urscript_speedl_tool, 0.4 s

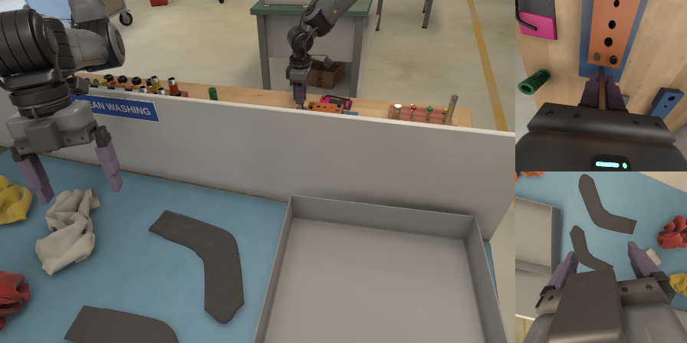R -299 342 376, 4 97 -24, -99 0 -16, 94. L 92 635 1077, 0 100 0, -33 1 -94, 17. Base. Camera 727, -6 66 75, 100 9 0

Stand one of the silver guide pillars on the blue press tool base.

speedl(in_tool([0.000, 0.000, 0.000, 0.00, 0.00, 0.00]), a=5) # right
rq_move(0) # right
speedl(in_tool([0.002, 0.003, 0.023, 0.00, 0.00, 0.00]), a=5) # left
rq_move(255) # left
set_base([0.000, 0.000, 0.000])
